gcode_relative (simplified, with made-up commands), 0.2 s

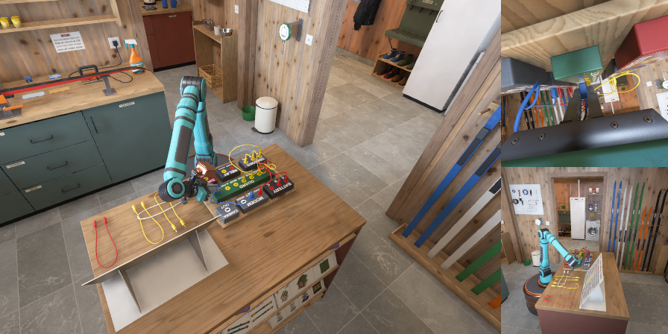R 607 14 86, -32 84 -44, -93 -35 0, 12. Base. Camera 1442 -65 979, -71 20 -67, 23 97 4

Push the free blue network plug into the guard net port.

G91 G1 X0.0 Y-0.2 Z-5.3 A0.0 B0.0 C0.0 S0.0
